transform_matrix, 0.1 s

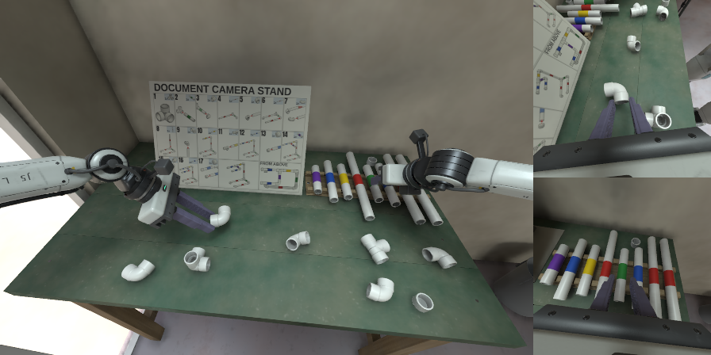R 542 -445 77, 62 -17 -77, -26 -96 0, 36. L 492 81 69, -1 -57 -82, -100 1 0, 32. Base. Head -10 44. Camera 151 -14 537, 71 -12 -69, -17 -98 0
right matrix: 0.742 -0.263 0.617 0.542 -0.199 -0.965 -0.172 -0.445 0.640 0.004 -0.768 0.077; gripper: 0.036
left matrix: -0.006 -1.000 -0.008 0.492 -0.822 0.010 -0.570 0.081 0.570 0.003 -0.822 0.069; gripper: 0.032
base: 0.000 0.000 0.000
head: -0.174 0.767

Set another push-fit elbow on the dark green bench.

right matrix: 0.742 -0.263 0.616 0.542 -0.199 -0.965 -0.171 -0.445 0.640 0.004 -0.769 0.077
left matrix: -0.006 -1.000 -0.002 0.492 -0.820 0.006 -0.572 0.027 0.572 -0.002 -0.820 0.069; gripper: 0.000
